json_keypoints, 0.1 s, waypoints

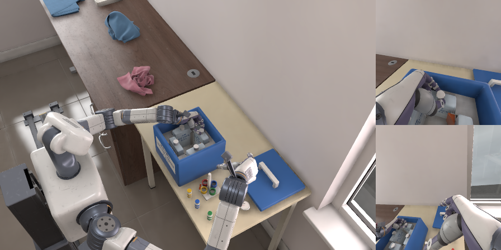R 560 -241 472, 7 76 -64, 100 -9 0, 72, tips 15 -12 123, 15 105 124, 6 44 74, -10 40 66, -21 39 60. L 653 136 175, 30 -49 -82, -85 -53 0, 8, tips 15 -32 124, 15 -64 125, 7 -45 63, -11 -43 56, -22 -42 51. Base. Camera 62 -807 1557, 31 56 -77, 87 -49 -1
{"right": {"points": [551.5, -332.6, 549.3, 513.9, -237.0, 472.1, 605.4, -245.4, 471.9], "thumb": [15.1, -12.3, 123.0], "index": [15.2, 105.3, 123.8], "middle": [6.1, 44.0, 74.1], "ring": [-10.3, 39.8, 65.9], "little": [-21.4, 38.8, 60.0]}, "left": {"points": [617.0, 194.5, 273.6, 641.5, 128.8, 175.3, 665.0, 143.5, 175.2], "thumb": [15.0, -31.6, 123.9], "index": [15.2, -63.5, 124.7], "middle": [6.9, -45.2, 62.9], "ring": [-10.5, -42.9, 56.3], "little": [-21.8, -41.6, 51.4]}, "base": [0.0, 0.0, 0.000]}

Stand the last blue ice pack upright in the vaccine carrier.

{"right": {"points": [545.7, -325.1, 526.7, 518.5, -230.1, 449.6, 590.8, -236.8, 450.0], "thumb": [15.1, -1.3, 124.0], "index": [15.2, 89.3, 124.8], "middle": [6.1, 43.9, 74.0], "ring": [-10.4, 40.0, 65.7], "little": [-21.8, 39.5, 61.1]}, "left": {"points": [617.4, 194.1, 273.0, 644.5, 130.8, 174.2, 662.0, 141.6, 174.2], "thumb": [15.0, -32.6, 123.9], "index": [15.2, -62.5, 124.7], "ring": [-9.8, -42.4, 55.8], "little": [-21.4, -41.6, 51.4]}, "base": [0.0, 0.1, 0.000]}
